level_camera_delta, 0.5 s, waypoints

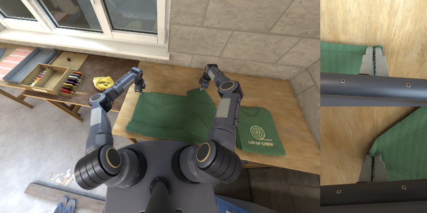R 356 809 624, 0 100 0, -19 0 -98, 3. L -161 809 582, 0 100 0, 18 0 98, 3. Base. Head -2 61. Camera 1583, 0 88 48, 100 0 0

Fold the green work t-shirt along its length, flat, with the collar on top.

R499480497500500500497 L500495499500500500497 B500500500 E500500
